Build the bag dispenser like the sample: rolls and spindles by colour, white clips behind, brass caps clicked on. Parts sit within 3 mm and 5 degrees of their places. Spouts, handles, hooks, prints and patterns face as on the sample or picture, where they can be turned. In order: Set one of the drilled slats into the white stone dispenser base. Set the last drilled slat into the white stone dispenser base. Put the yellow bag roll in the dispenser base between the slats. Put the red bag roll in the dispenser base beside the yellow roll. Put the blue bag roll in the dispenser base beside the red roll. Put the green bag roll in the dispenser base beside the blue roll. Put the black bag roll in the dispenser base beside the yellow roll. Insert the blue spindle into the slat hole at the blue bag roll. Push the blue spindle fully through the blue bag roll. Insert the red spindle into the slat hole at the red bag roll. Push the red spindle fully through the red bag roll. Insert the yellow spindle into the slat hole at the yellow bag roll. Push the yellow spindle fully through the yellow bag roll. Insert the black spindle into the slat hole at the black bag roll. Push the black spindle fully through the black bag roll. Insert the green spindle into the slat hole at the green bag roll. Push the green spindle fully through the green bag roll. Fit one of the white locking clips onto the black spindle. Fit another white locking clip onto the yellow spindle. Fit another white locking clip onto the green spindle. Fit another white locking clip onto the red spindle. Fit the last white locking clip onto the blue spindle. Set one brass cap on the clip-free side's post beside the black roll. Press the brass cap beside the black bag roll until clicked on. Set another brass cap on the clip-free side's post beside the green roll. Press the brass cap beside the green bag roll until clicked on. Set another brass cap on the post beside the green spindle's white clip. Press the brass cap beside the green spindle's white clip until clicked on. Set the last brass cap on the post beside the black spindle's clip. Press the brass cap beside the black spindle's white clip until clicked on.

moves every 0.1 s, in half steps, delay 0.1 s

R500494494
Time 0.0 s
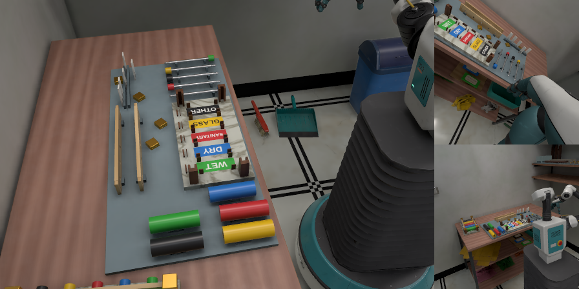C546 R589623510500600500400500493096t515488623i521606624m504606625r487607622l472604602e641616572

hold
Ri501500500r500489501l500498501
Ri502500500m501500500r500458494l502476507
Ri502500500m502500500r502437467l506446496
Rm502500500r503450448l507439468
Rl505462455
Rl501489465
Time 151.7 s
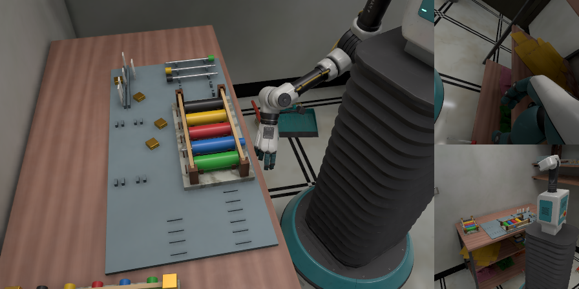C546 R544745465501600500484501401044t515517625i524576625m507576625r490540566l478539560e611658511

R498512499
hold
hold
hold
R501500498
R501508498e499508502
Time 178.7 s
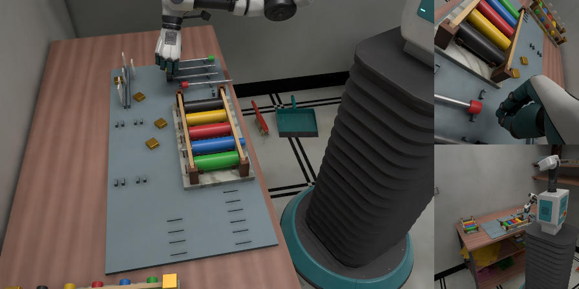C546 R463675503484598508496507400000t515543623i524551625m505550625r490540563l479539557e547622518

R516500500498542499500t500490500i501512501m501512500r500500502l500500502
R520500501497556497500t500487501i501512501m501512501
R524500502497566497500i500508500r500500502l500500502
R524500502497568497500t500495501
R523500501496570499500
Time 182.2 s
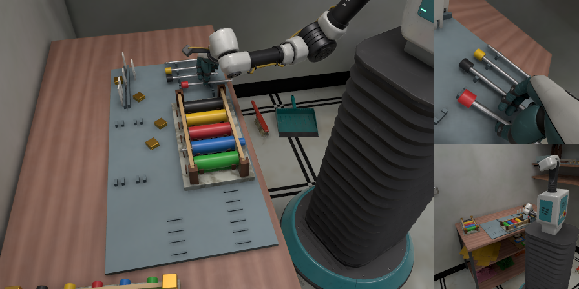C546 R488687508489599497471500596017t515531625i524563625m506563625r490540566l479539560e578651508

R500504497
R501500498
hold
Rt500506500i500495500m500495500
hold
Rt500506500i500495500m500494500
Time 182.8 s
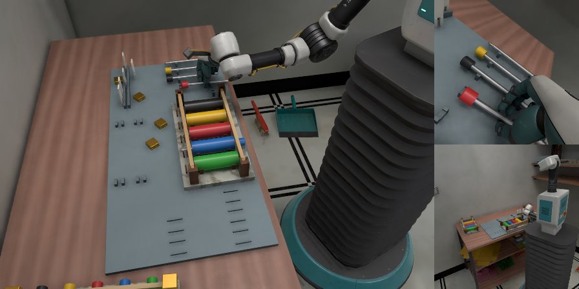C546 R488689508488599497471500596010t515534625i524559625m506559626r490540566l479539560e579652507

Rt500500499i500495500m500494500
Ri500498500m500494500
Rt501506498i499498499m500498498
Rt501514496i499497498m499497497r500500498l500500498
Rt502519494i498494497m499495496r500500497l501500497
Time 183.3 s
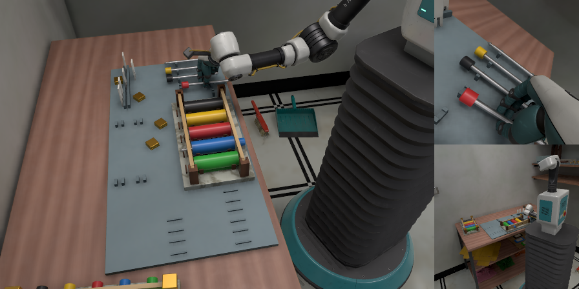C546 R488689508488599497471500596006t515536624i524557625m506556625r490540566l479539559e579652508

Ri499493497r500500497
Rt502515495i499492497m500493496r500500497l501501497
Rr500500497
Rr500500497l500500498
Rt501515495m499493497r500500497l500500498
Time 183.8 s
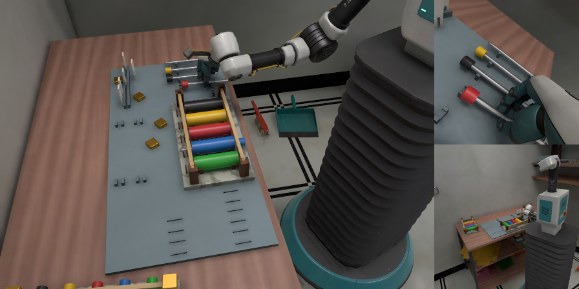C546 R488689507488599497471500596005t515537624i524556625m507556625r490540561l479540555e579652507

hold
Rr500501497l500501498
hold
hold
R501492498r499501499l500501499
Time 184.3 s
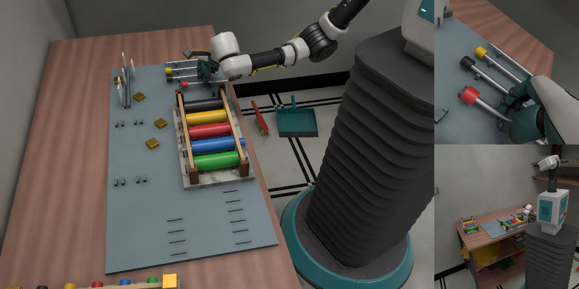C546 R488689508488599497471500596005t515537624i524556625m506556625r490541557l479541552e579652507

R501488498
R501482498
R501476498r500501499l500501499
R501470498
R504474498
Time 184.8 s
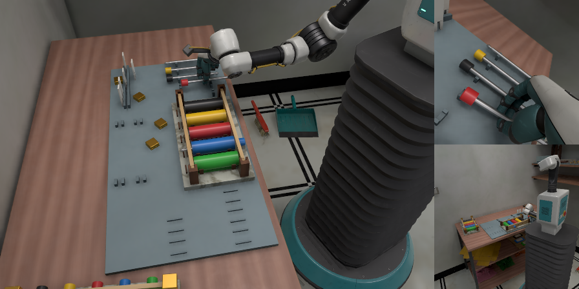C546 R488684508488599497471500596004t515537624i524556625m506556625r490542556l478542551e578651508

R504484498
hold
hold
hold
R500472497500498500500
R500450494500496500500
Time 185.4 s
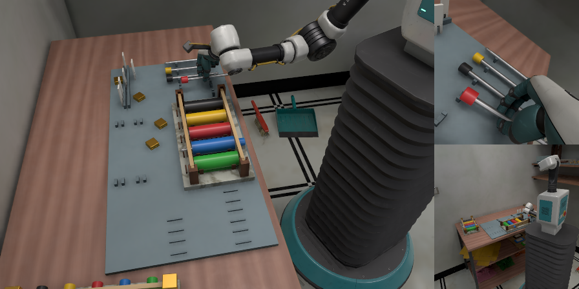C546 R488680507488599497470500595004t515537624i524556625m506556625r490542556l478542551e577651509

R499436486500486500500
R500442476501476498500
R498456469501468498500
R497474463501464498500
R497488461501462498500
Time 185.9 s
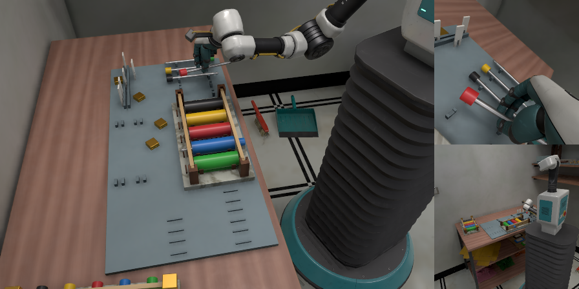C546 R487670502490599495451500587004t515537624i524556625m506556625r490542556l478542551e576650508

R497494461501462498500
R497496463500462500500
R499496465500460500500
R499496465500460500500
R500496463501460498500
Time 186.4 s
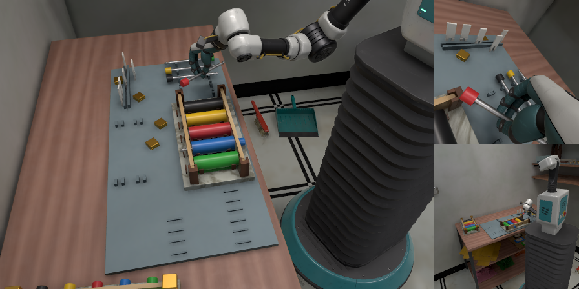C546 R486670491494600493422500563004t515537624i524556625m506556625r490542556l478542551e578652508

R502496464501462498500
R502496467501462498500
R502496467500462500500
R503496469500462500500
R503496469502462501500
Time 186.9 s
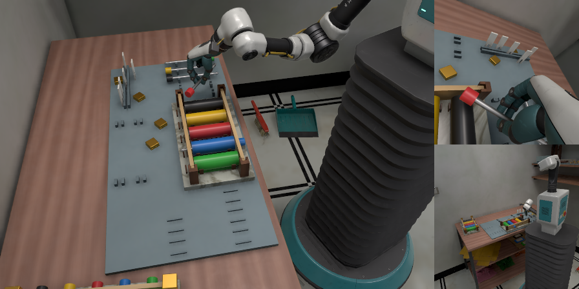C546 R486670484497600492407500537004t515537624i524556625m506556625r490542556l478542551e580652508

R505494470502462501500
R508496470500460500500
R508496470501460498500
R509496471503462500500
R509496471502462501500
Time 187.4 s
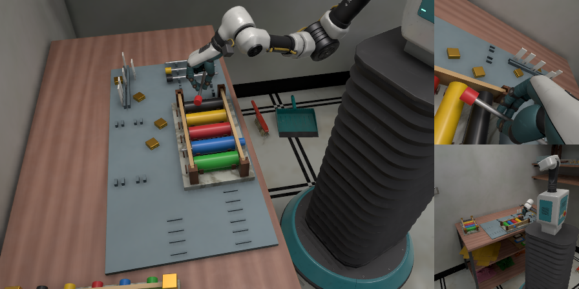C546 R488670476500600494400500501004t515537624i524556625m506556625r490542556l478542551e580652510

R511496472500462500500
R511494475500462500500
R512494476500462500500
R512496476502460501500
R515496476502460501500
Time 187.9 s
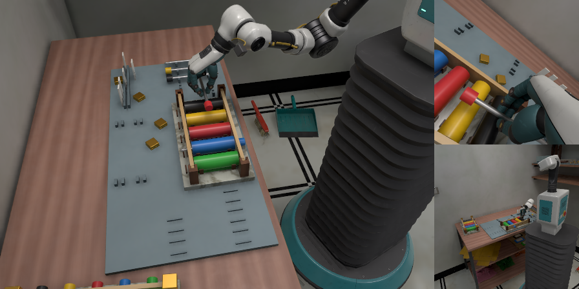C546 R490670470501600495406500467004t515537624i524556625m506556625r490542556l478542551e580651513

R515496476502462501500
R517496477500462500500
R517496477500462500500
R518496479502462501500
R520496480502462501500
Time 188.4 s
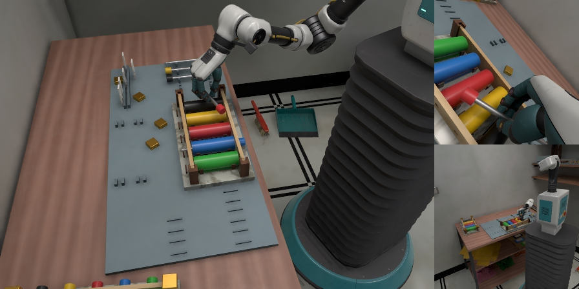C546 R494670465502600497420500440004t515537624i524556625m506556625r490542556l478542551e578649516

R520496480500460500500
R521496481500460500500
R521496481502462501500
R524496481502462501500
R524496481500462500500
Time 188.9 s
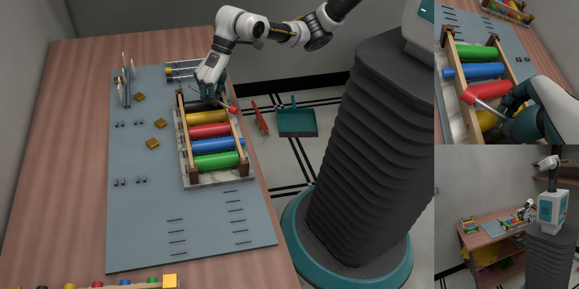C546 R499670461502600499444500417004t515537624i524556625m506556625r490542556l478542551e576648517

R524496484500462500500
R524496484502462501500
R526496482502460501500
R526496482500460500500
R527496484500462500500
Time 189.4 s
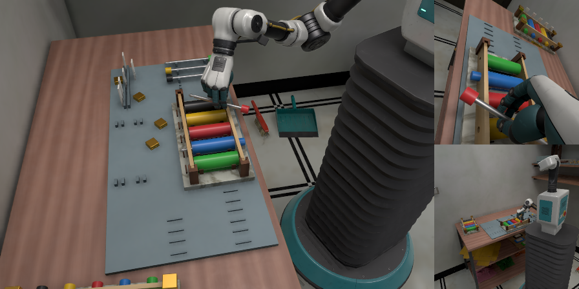C546 R505670457501600500476500403004t515537624i524556625m506556625r490542556l478542551e574647515

R527496484499462502500
R528496482499462502500
R527496484502462501500
R527496484502464501500
R523496488500472500500
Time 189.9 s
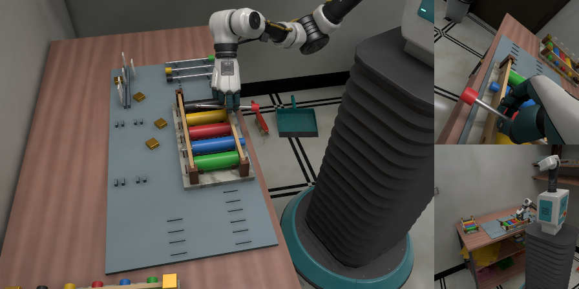C546 R512669453500600500511500401004t515537624i524556625m506556625r490542556l478542551e572648511

R518496492500480500500
R510496495500488500500
hold
Ri498492497r500501500
hold
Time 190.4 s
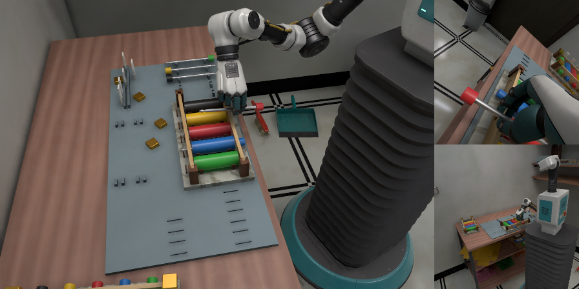C546 R513669452500600500518500402004t515537624i524556625m506556625r490543556l478542551e572648509

hold
R524500500
R548502499
R575506501500500497500
R592508500500500494500
R599516501501500493500
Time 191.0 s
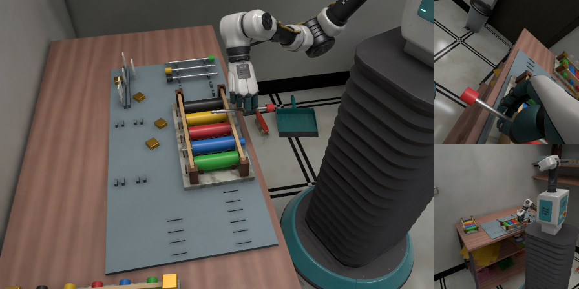C546 R528671452502600500518500402004t515537624i524556625m506556625r490543556l478542551e581651514

R592524500
R567538499501500496500
R540550500
R517552499
R504542498
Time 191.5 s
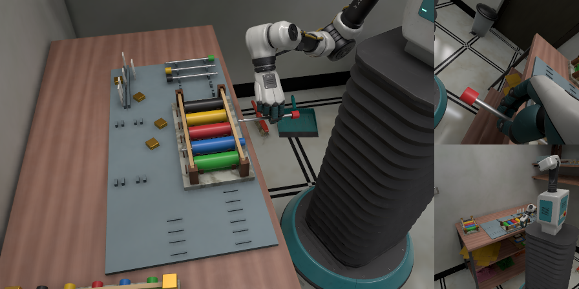C546 R541681453504600501518500402004t515537624i524556625m506556625r490543556l478542551e596656514

R500522497
hold
R501498498
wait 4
R500498497
hold
hold
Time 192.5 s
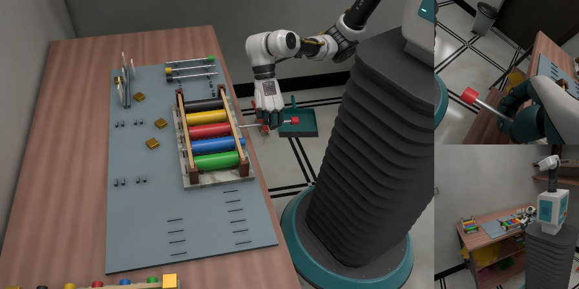C546 R540685452504600501518500402004t515537624i524556625m506556625r490543556l478542551e597656513

hold
R490496497
R483494496
R480494496
R484496494
R491498495
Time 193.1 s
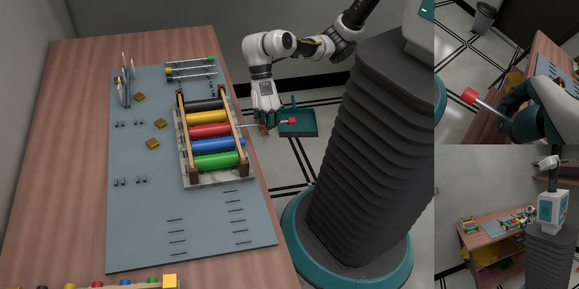C546 R537684452504600501518500402004t515537624i524556625m506556625r490543556l478542551e594656512

hold
hold
hold
R494496498
R490498497
R484498494
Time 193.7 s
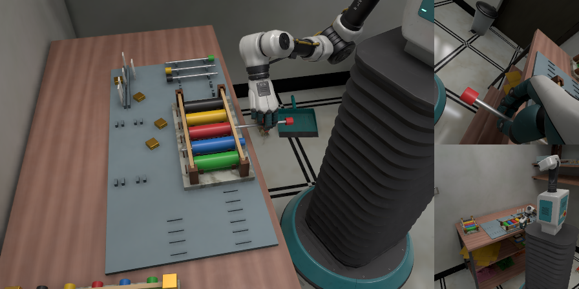C546 R536684452504600501518500402004t515537624i524556625m506556625r490543556l478542551e593656511

R481498494
R472496492
R462496492
R444494489
R431494485
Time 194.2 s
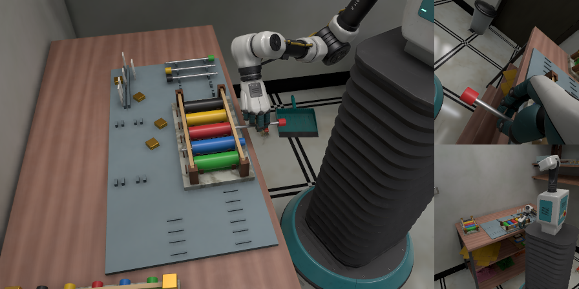C546 R527684450504600501518500402004t515537624i524556625m506556625r490543556l478542551e585655507

R438496486
R455496488
R478496495
hold
hold
